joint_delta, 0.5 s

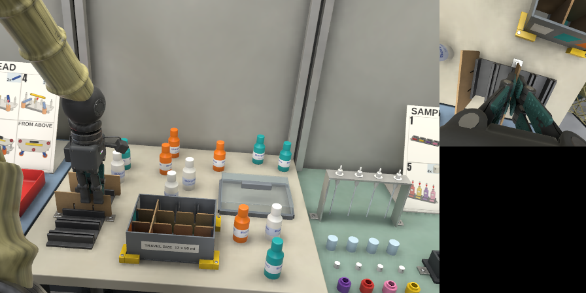R joints 139 -7 -21 117 36 -31 68, 642 -352 65, -1 0 -100, -92 38 0, 2. Torso joints 593. Camera -192 -316 639, 81 -34 -47, -35 -93 7

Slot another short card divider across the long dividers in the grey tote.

R534481486502488460511498
